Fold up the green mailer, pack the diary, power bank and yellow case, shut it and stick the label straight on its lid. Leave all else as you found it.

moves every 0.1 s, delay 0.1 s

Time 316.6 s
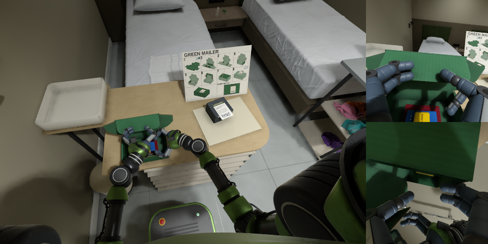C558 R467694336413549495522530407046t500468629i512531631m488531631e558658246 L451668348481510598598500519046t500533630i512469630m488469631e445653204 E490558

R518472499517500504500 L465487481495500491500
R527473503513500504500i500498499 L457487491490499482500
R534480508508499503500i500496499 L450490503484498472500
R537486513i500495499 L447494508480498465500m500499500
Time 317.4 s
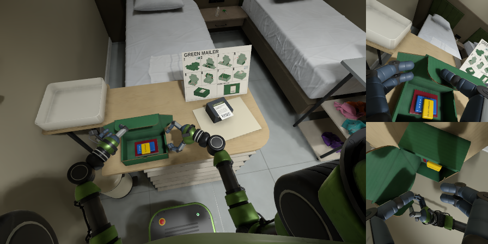C558 R486682341411545503521548415046t500468629i512531631m488531631e556658240 L422664343496549587584455529047t500533630i512469630m488468631e456656219 E490558

R529490520 L459500502475497459500
R526490522499499500500 L460502506475497459500
R523490525498500499500 L463504508474497460500
R521490526 L465505509474497460500
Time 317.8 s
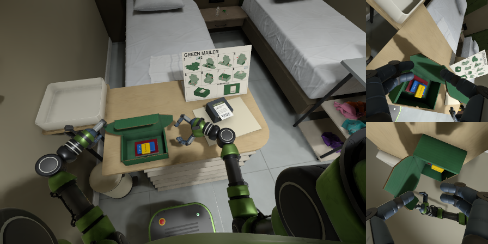C558 R495679349410544502521547414046t500468629i512531631m488531631e554658247 L409665344522568570556432548046t500533630i512469630m488469631e443659238 E490558

R519490527498500499500 L469506509474497460500
R516489528499500499500 L472506508474497460500
R513489530498500499500 L475508509474497461500
R511489532 L477509510474497461500
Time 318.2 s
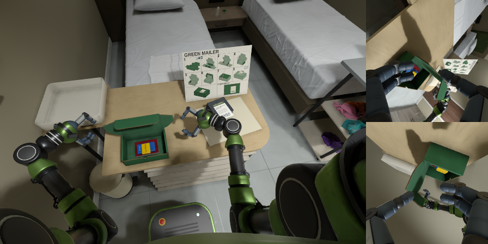C558 R501676358411545501521545413046t500468629i512531631m488531631e554659257 L399668346553568550521432570046t500533630i512469630m488469631e428656251 E490558

R508490534498500498500 L480511510474497461500
R505490533498501498500 L483511510475497463500
R503493523 L489508507482497474500
R502496512
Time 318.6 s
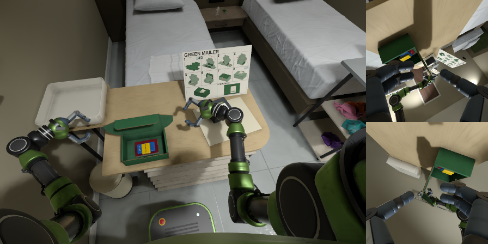C558 R504672369412547500522542412046t500468629i512531631m488531631e554658268 L393671349579551534492453588046t500533630i512469630m488469631e416651260 E490558

hold
R502498499500500500500
hold
hold
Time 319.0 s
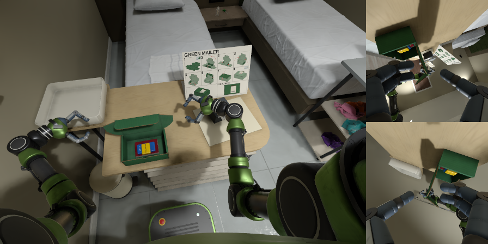C558 R504672371412547501522542412046t500468629i512531631m488531631e554658269 L392671350582547533488459590046t500533630i512469630m488469631e415651260 E490558

hold
hold
L501500499
hold
